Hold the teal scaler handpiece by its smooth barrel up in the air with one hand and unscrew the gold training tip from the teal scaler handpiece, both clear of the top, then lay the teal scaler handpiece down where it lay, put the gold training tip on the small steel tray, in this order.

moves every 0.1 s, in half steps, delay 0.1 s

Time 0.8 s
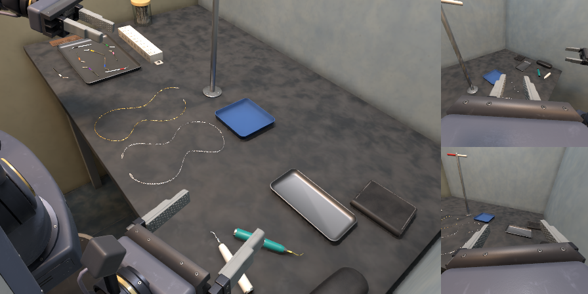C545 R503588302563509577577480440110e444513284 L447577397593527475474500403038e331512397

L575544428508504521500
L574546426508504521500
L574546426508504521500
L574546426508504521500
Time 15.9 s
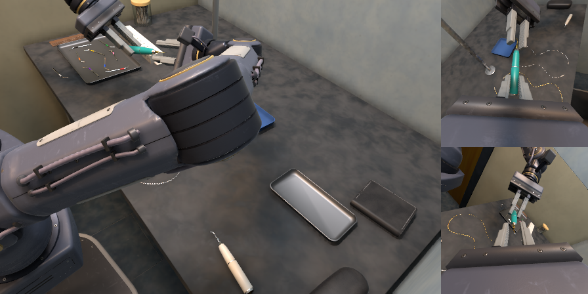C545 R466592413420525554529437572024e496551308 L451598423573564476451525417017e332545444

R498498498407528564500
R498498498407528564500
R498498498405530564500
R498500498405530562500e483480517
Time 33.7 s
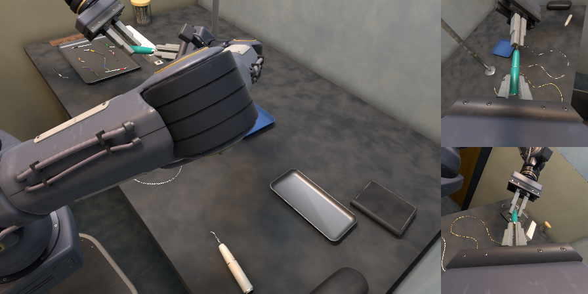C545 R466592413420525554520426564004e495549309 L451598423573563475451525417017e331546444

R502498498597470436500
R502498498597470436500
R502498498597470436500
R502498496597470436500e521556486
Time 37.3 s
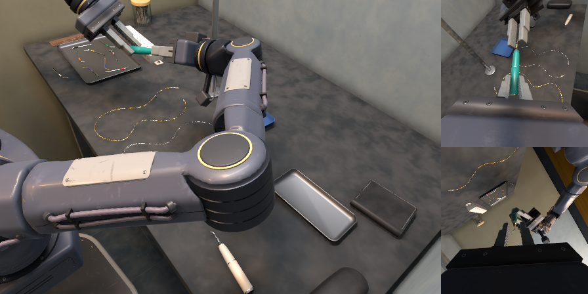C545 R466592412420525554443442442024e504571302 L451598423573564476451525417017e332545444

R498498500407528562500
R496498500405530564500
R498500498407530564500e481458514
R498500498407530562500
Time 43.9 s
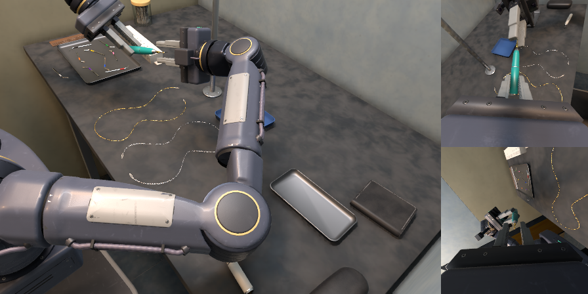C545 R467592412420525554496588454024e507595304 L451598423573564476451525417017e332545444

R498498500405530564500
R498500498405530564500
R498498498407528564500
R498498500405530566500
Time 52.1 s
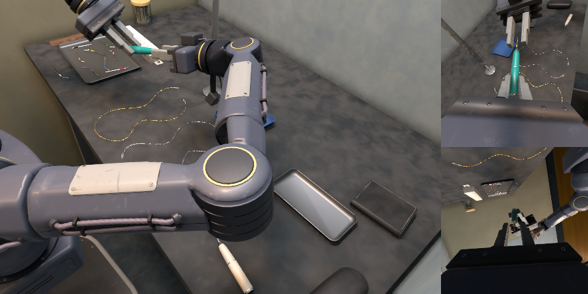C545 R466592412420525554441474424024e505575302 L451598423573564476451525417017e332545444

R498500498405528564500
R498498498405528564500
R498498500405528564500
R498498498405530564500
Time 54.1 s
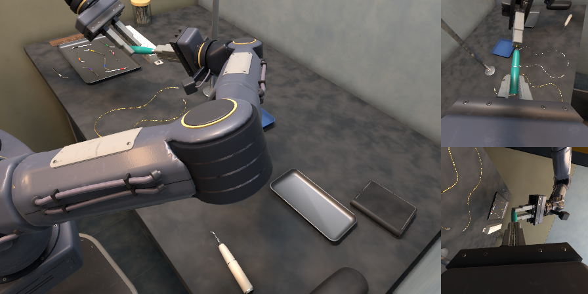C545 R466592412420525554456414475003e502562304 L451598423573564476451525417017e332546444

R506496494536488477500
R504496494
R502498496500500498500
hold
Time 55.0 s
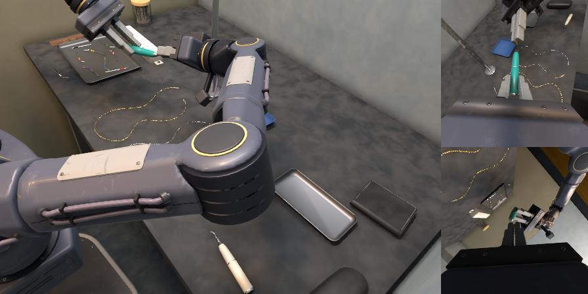C545 R468591411420525554444439444003e503567302 L451598423573564476451525417017e332545444

R553486464492506497500 L509500483500498502500
R571484454481510491500 L521504464498498504500
R588486445471518488500 L539506439498498506500
R598486440463524485500e470438470 L554510419496496506500
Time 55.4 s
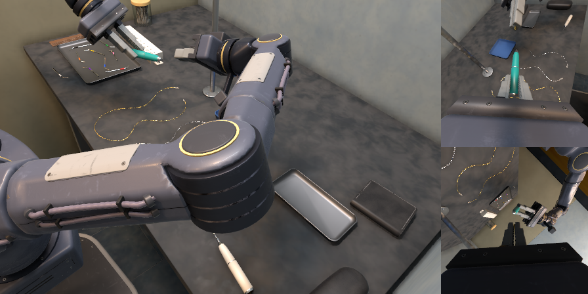C545 R481588403424533556438436454003e501562297 L455599418572565476451523416017e335543443

R601486438461528483500e466440477 L563512407497496508500
R602486440461530483500e467444487 L566512402497494510500
R600486440463532483500e469450492 L566510402497494508500
R599486438465534483500e472458498 L566510400497494508500
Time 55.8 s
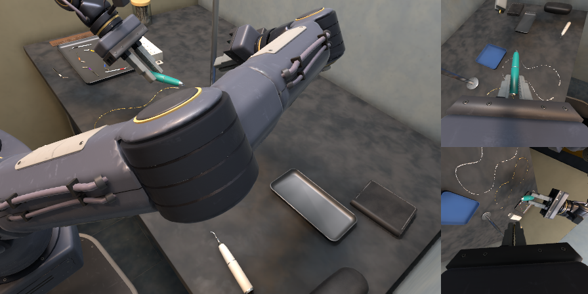C545 R504586390442558557424436488003e494549291 L469602398568570477453517414017e357532435

R601486438467536483500e476466502 L566512398497494510500
R600484440469538482500e483474507 L566512400499494510500
R596484444472536482500 L568512400499494508500
R586486447477534484500 L568512398497494508500
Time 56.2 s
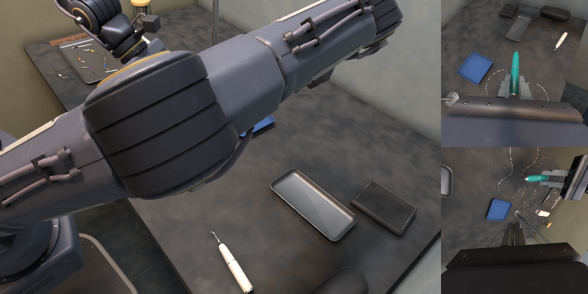C545 R526583376466578553419448525003e489541291 L484605376564574478455512412017e380527421

R563490461483526487500 L566512400497494508500
R542492475487518491500 L568512398497494508500
R521494488 L568512398497494508500
R504496498498502498500 L566512400497494508500e582540421
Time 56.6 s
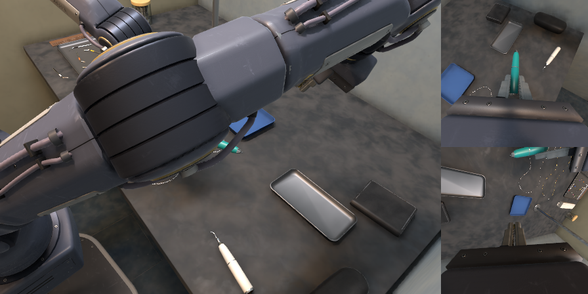C545 R539581368481586548421458544003e487539293 L499608354559578479458507410017e400531406

L566512400497494508500e577546414
L566514400499494508500
L563534409499494508500
L554556419497494508500
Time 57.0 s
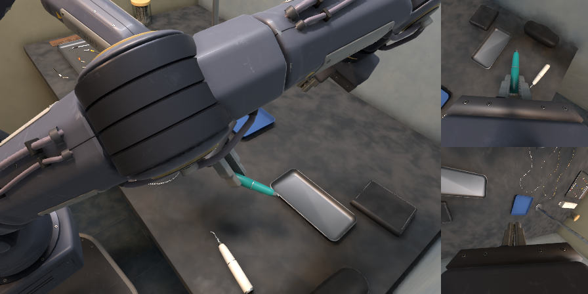C545 R539581368482586548421458544003e487538294 L514612332554582480462503408017e417541388

L534582449496494506500
L516600473498496504500
L506590494
R496498500 L500572498
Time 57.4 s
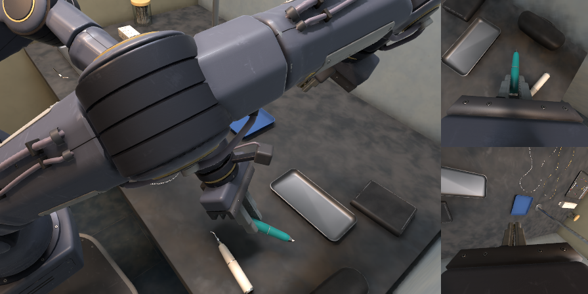C545 R539581368482586548421458544003e487538294 L521630322551584481465500406017e427556375

L498546502
L496528500500500500521
L496512500
hold
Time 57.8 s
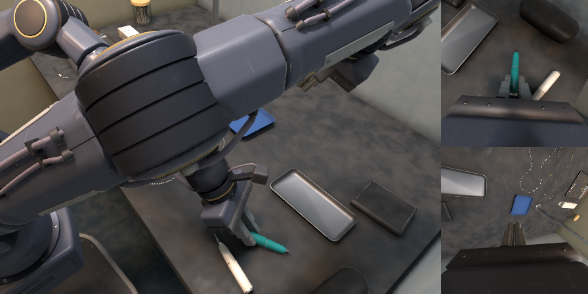C545 R539581368482586548421458544003e487538294 L521639322551584481465500406017e430562374

hold
hold
hold
hold
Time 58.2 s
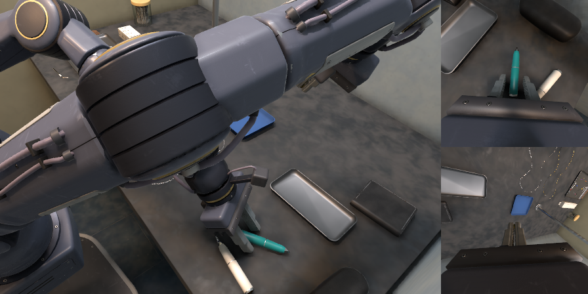C545 R539581368482586548421458544003e487539294 L521640322551584481465500406038e430563374

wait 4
R494498500 L496498502
R494498502
L496498502
hold
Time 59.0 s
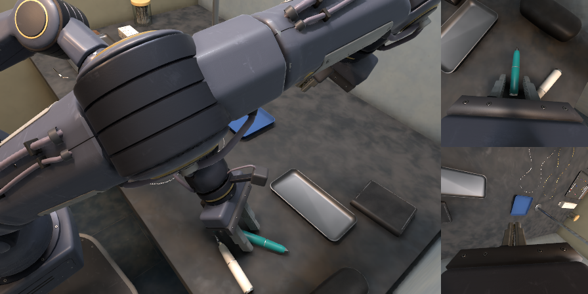C545 R539581368482586548421458544003e487538293 L521640322551584481465500406038e430562374

hold
L498484500
L496466500
L488440503e486464503
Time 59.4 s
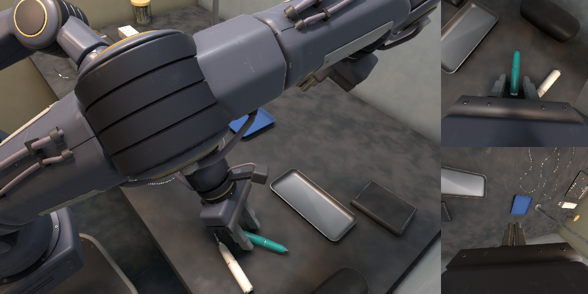C545 R539581368481586548421458544003e487538294 L521638322551584481465500406038e430562375

R496500498500502498500 L474424506
R497512488496508496500 L445420514
R498530474491516493500 L414436525
R501554458487528485500 L392452533
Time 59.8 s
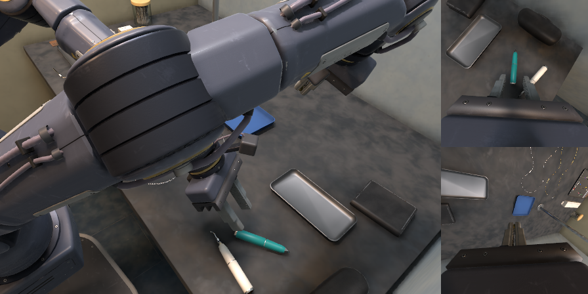C545 R539583367485587547422461549003e486537292 L512623325551584481465500406038e424550378

R501572442482538479500 L384470535
R502586430482546477500 L380476536
R506592427482550473500 L380478536e416428525
R517600432484552471500 L378480534e409434519
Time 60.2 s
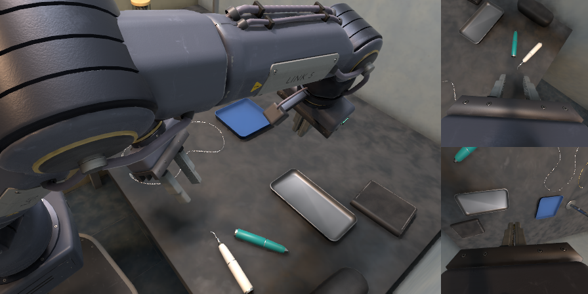C545 R540601354511593536436479574003e475528286 L488616333551584481465500406038e408530388

R528600446488550471500 L380480534
R544590470492544473500 L388480533
R552582492494538474500 L396480530
R543558507497522482500e540524545 L422486522
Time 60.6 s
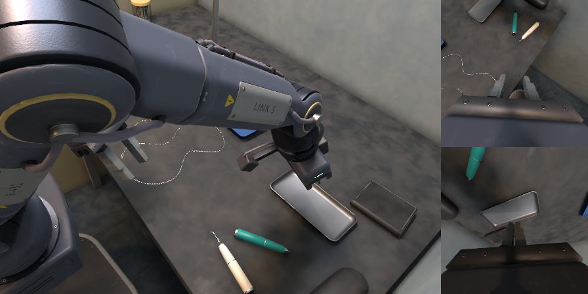C545 R548622344540590518464497593003e473526289 L463611340551584481465500406038e387517392

R529536510 L447492514
R516518505 L470496506
hold
hold
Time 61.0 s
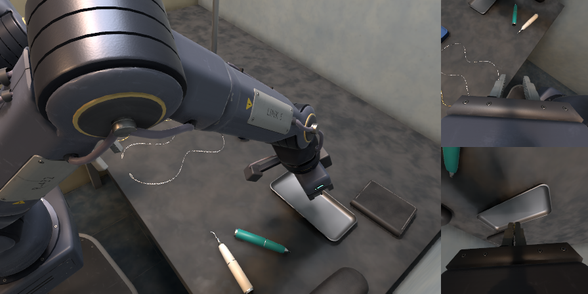C545 R554629345546588515470499595003e479530295 L454610343551584481465500406038e376514395

hold
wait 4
R500496500
hold
R498498500
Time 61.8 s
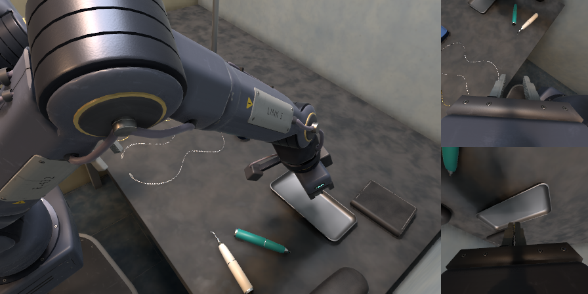C545 R554629345546588515470499595003e479530295 L454610343551584481465500406038e376514395

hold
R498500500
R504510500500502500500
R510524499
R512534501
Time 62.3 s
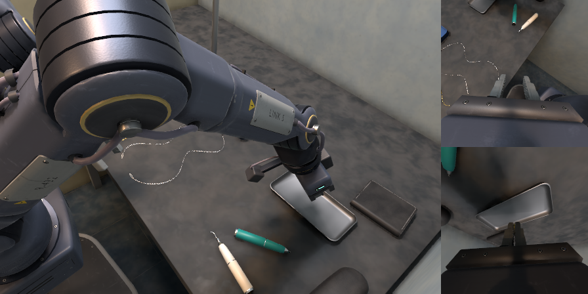C545 R555631345546588514471499596003e480531296 L454610343551584481465500406038e376514395

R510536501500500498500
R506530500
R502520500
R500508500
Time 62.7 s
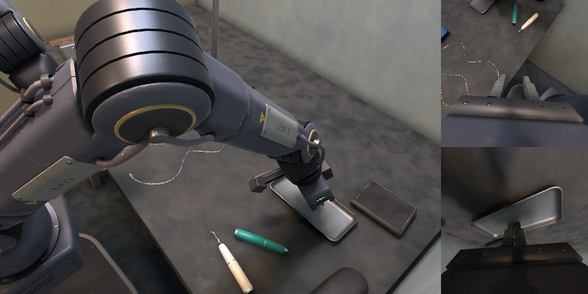C545 R557639345546588514471500596003e484535299 L454610343551584481465500406038e376514395

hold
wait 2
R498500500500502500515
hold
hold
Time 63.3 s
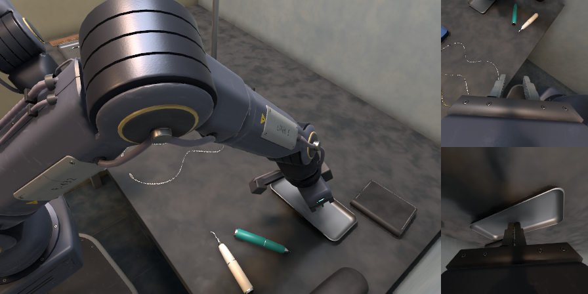C545 R557639345546587514472500596003e485535300 L454610343551584481465500406038e376514395

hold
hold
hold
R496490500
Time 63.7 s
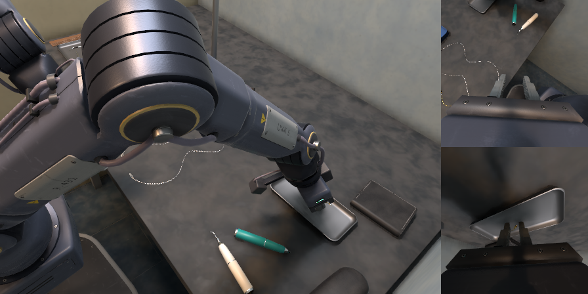C545 R557640345546588514472500596018e485535300 L454610343551584481465500406038e376514395

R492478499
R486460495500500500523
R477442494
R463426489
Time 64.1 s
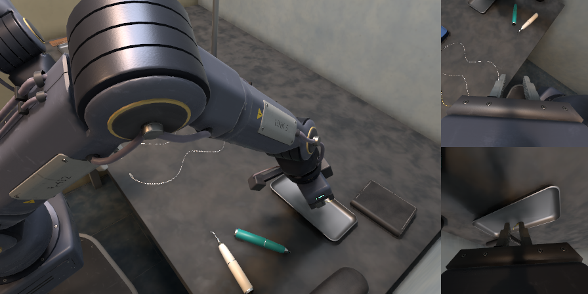C545 R556635345546588514472500596018e483533298 L454610343551584481465500406038e376514395

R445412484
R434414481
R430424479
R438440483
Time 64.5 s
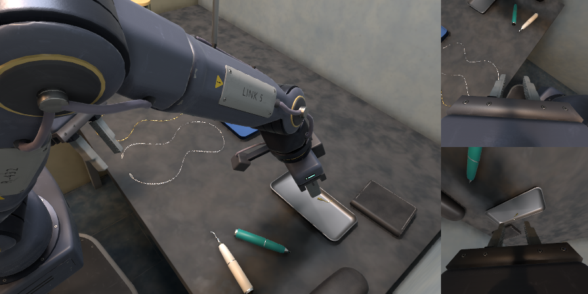C545 R546618342547587514472500596041e468522292 L454610343551584481465500406038e376514395

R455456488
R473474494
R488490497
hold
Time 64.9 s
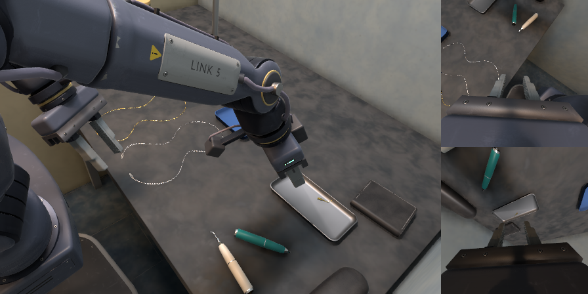C545 R536608339546588514472500596041e457516288 L454610343551584481465500406038e376514395

hold
hold
hold
hold
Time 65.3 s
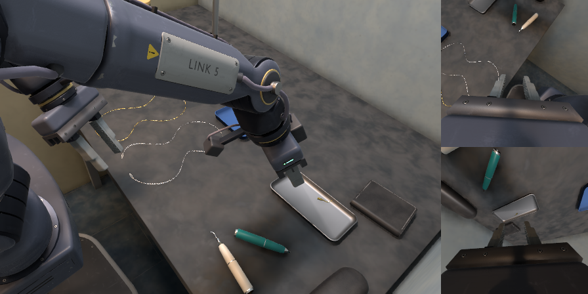C545 R536608339546588514472500596041e457516288 L454610343551584481465500406038e376514395

hold
hold
hold
hold
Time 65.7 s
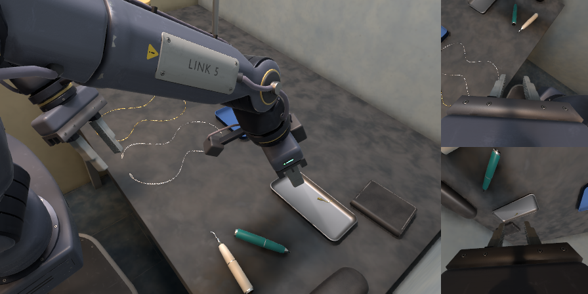C545 R536608339546588514472500596041e456516288 L454610343551584481465500406038e376514395

done
